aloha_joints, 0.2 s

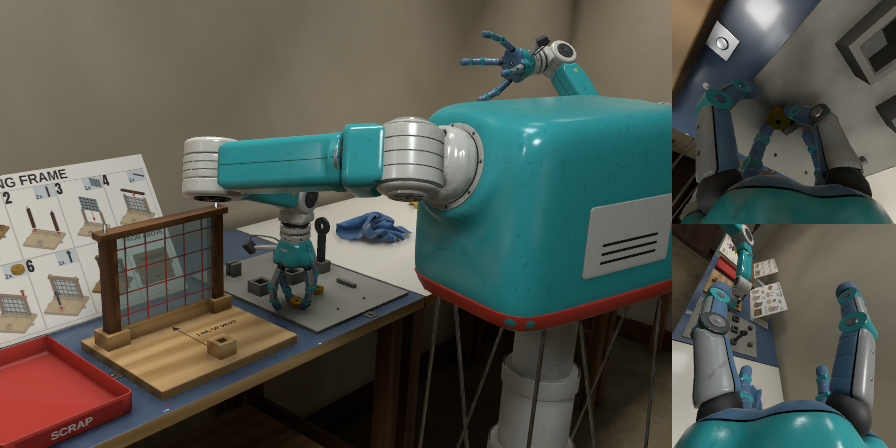R joints 49 50 7 81 -53 87 -139, 496 -288 451, 10 99 -7, 99 -10 7, 126, tips 0 -73 123, 72 0 123, 0 72 123, -72 0 123. L joints 69 52 -84 101 -102 71 79, 441 224 17, 0 0 -100, 97 25 0, 21, tips 0 10 123, 42 0 123, 0 -25 127, -42 0 123. Torso joints 462. Base. Camera -737 916 599, 79 -53 -30, -55 -84 4
[1.197, 0.908, -1.468, 1.757, -1.782, 1.234, 1.377, 0.17, 0.000, 0.010, 0.123, 0.042, 0.000, 0.123, 0.000, -0.025, 0.127, -0.042, 0.000, 0.123, 0.849, 0.869, 0.115, 1.412, -0.925, 1.517, -2.434, 1.00, 0.000, -0.073, 0.123, 0.072, 0.000, 0.123, 0.000, 0.072, 0.123, -0.072, 0.000, 0.123, 0.462, 0.000, 0.000, 0.000]

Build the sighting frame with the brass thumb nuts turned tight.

[1.203, 0.915, -1.465, 1.767, -1.776, 1.240, 1.379, 0.06, 0.000, 0.011, 0.123, 0.038, 0.000, 0.123, 0.000, -0.015, 0.123, -0.037, 0.000, 0.123, 0.848, 0.869, 0.116, 1.412, -0.925, 1.517, -2.434, 1.00, 0.000, -0.073, 0.123, 0.072, 0.000, 0.123, 0.000, 0.072, 0.123, -0.072, 0.000, 0.123, 0.462, 0.000, 0.000, 0.000]
